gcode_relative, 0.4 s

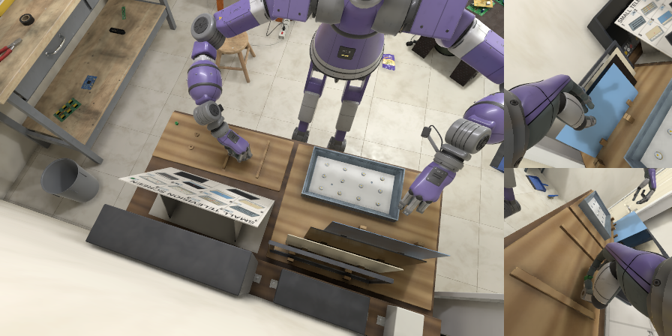R 453 -273 875, 31 3 -95, 7 100 5, 2, tips 17 34 106, 18 57 108, 7 45 63, -10 43 56. L 523 264 1062, 34 1 -94, -86 41 -31, 15, tips 15 -32 125, 23 -62 125, 6 -61 125, -10 -40 66. Camera 836 -28 1853, -34 -18 -92, -31 95 -7

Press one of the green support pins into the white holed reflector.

T1 G91 G1 X0.5 Y47.4 Z31.5 A-0.1 B-1.9 C0.9 S0.0
T2 G91 G1 X0.0 Y0.0 Z0.0 A0.0 B0.0 C0.0 S13.8
